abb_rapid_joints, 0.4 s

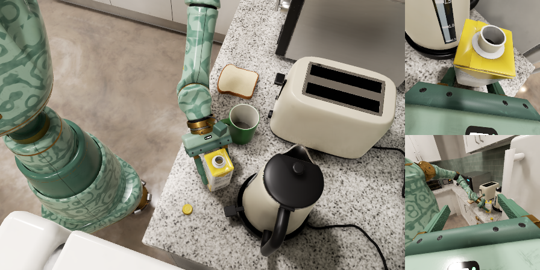R joints 50 22 -27 88 -88 98 -92, 441 -38 416, -29 96 -7, 95 29 9, 110. L joints 23 75 -68 101 -12 -26 -75, 429 425 46, 76 -6 -65, -8 -100 1, 56. Torso joints 503. Camera 660 262 816, -40 21 -89, 44 90 1
T_ROB_R: MoveAbsJ [49.7,21.8,-27.2,88.5,-88.5,97.9,-91.7], vmax, fine, tool0;
T_ROB_R: g_MoveTo 110.0;
T_ROB_L: MoveAbsJ [23.0,74.7,-68.3,101.3,-11.5,-25.8,-75.4], vmax, fine, tool0;
T_ROB_L: g_MoveTo 56.2;
Set_torso [502.8];

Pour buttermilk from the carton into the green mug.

T_ROB_R: MoveAbsJ [49.7,21.9,-27.2,88.5,-88.5,97.9,-91.8], vmax, fine, tool0;
T_ROB_L: MoveAbsJ [20.3,77.1,-64.4,107.9,-6.6,-36.9,-63.5], vmax, fine, tool0;
T_ROB_L: g_MoveTo 51.0;
